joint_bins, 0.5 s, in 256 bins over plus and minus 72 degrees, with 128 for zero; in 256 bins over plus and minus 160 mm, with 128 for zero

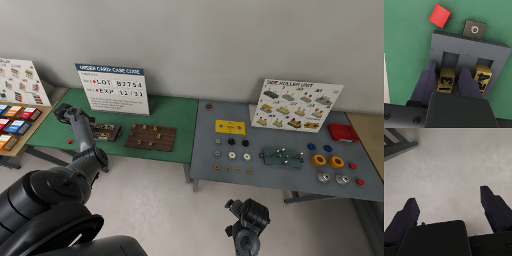R joints -1 10 -36 114 24 -109 13, 350 -100 922, 0 0 -100, 0 -100 0, 94. L joints 7 33 75 58 35 -92 13, 115 805 895, 0 0 -100, 81 58 0, 37. Torso joints 548. Base. Head 42 59. Camera 211 46 1666, 39 35 -85, 67 -74 0

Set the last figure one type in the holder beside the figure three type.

128 128 128 128 128 128 128 255 119 114 107 161 142 108 137 100 128 128 128 128 128 128
